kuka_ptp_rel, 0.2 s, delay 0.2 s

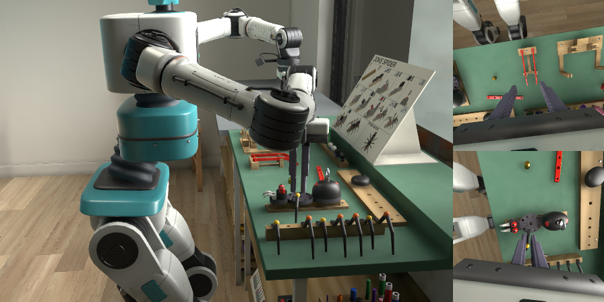R joints 70 43 -79 119 -104 94 0, 376 -151 74, 0 0 -100, 96 -27 0, 12. L joints 101 47 -102 115 -85 84 -113, 410 192 137, 0 0 -100, -2 100 0, 64. Torso joints 327. Base. Camera 161 -1146 497, 4 95 -31, 100 -5 -2

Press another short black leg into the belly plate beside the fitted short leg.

R: PTP_REL {A1 -0.09, A2 5.09, A3 0.69, A4 0.45, A5 0.71, A6 -0.93, A7 -7.81}
R: GRIP(20.1)
L: PTP_REL {A1 0.03, A2 0.00, A3 0.01, A4 0.08, A5 -0.01, A6 0.01, A7 0.08}
